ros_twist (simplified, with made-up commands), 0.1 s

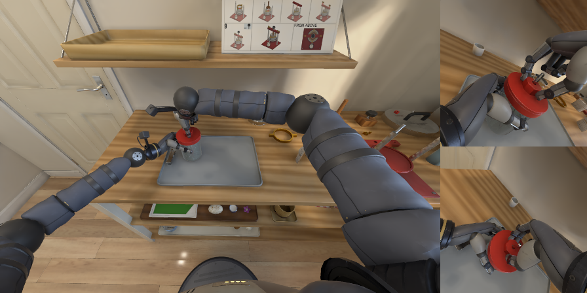R 614 55 153, 0 1 -100, 99 14 0, 30, tips 13 23 124, 25 68 125, 7 70 125, -9 40 61, -21 40 55. L 615 58 86, 0 -94 -34, -100 0 0, 89, tips 15 7 124, 21 -97 126, 4 -97 126, -13 -96 122, -28 -93 108. Camera 129 -12 554, 68 -10 -72, -15 -99 0

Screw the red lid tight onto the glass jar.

right_twist: {linear: {x: -0.006, y: 0.001, z: 0.001}, angular: {x: 0.01, y: -0.02, z: -1.66}}
right_gripper: {position: 0.016}
right_thumb: {thumb_x: 0.000, thumb_y: 0.000, thumb_z: 0.000}
right_index: {index_x: 0.000, index_y: 0.000, index_z: 0.000}
right_middle: {middle_x: 0.000, middle_y: 0.000, middle_z: 0.000}
right_ring: {ring_x: 0.000, ring_y: 0.000, ring_z: 0.000}
right_little: {little_x: 0.000, little_y: 0.000, little_z: 0.000}
left_twist: {linear: {x: 0.000, y: 0.000, z: 0.000}, angular: {x: 0.00, y: 0.00, z: 0.00}}
left_gripper: {position: 0.074}
left_thumb: {thumb_x: 0.000, thumb_y: 0.000, thumb_z: 0.000}
left_index: {index_x: 0.000, index_y: 0.000, index_z: 0.000}
left_middle: {middle_x: 0.000, middle_y: 0.000, middle_z: 0.000}
left_ring: {ring_x: 0.000, ring_y: 0.000, ring_z: 0.000}
left_little: {little_x: 0.000, little_y: 0.000, little_z: 0.000}
